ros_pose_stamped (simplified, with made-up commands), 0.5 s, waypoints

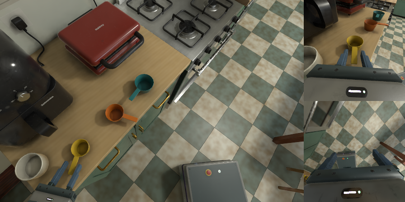R 725 -239 174, 0 0 -100, 0 -100 0, 110. L 325 808 41, 85 -27 -45, -30 -95 0, 38. Camera 325 568 636, 36 -9 -93, -9 -99 7
right_pose: {position: {x: 0.7251, y: -0.2386, z: 0.1741}, orientation: {x: 1.000, y: 0.000, z: -0.001, w: 0.001}}
right_gripper: {position: 0.1100}
left_pose: {position: {x: 0.3247, y: 0.8078, z: 0.0408}, orientation: {x: 0.841, y: -0.129, z: 0.520, w: 0.079}}
left_gripper: {position: 0.0381}

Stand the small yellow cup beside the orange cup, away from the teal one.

right_pose: {position: {x: 0.7245, y: -0.2392, z: 0.1743}, orientation: {x: 1.000, y: 0.000, z: 0.000, w: 0.001}}
left_pose: {position: {x: 0.2941, y: 0.8164, z: 0.0894}, orientation: {x: 0.838, y: -0.129, z: 0.524, w: 0.078}}
left_gripper: {position: 0.1099}
